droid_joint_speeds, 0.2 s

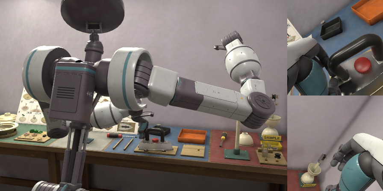R joints 69 62 -18 105 35 -85 40, 763 -561 484, 33 -17 -93, 83 -41 37, 46, tips 22 25 153, 34 91 155, 9 91 154. L joints 59 26 -62 115 12 -98 71, 623 -11 69, 0 1 -100, -99 -13 0, 0, tips 24 -45 133, 27 -70 135, 9 -55 86. Torso joints 506. Base. Camera -988 -625 677, 92 35 -20, 36 -93 0

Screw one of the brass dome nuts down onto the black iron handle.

[0.00, 0.00, 0.00, 0.00, 0.00, 0.00, 0.00, 0.61, 0.000, 0.000, 0.000, 0.000, 0.000, 0.000, 0.000, 0.000, 0.000, -0.01, 0.00, -0.01, -0.01, -0.01, 0.02, 0.00, 1.00, 0.000, 0.000, 0.000, 0.000, 0.000, 0.000, 0.000, 0.000, 0.000, 0.000, 0.000, 0.000, 0.00]
